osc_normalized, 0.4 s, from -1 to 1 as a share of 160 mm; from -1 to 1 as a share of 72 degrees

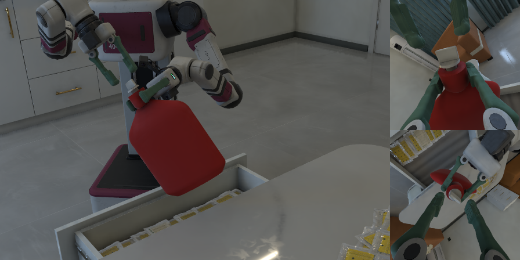R 543 112 803, 14 56 -82, -3 83 56, 44. L 559 154 738, 92 -38 -10, -37 -74 -57, 42. Camera 1640 479 1151, -90 -16 -41, -15 99 -5

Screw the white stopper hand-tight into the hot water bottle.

[0.003, 0.010, -0.015, 0.033, 0.121, -0.187, 0.27, 0.000, 0.000, 0.000, 0.000, 0.000, 0.000, 0.35]
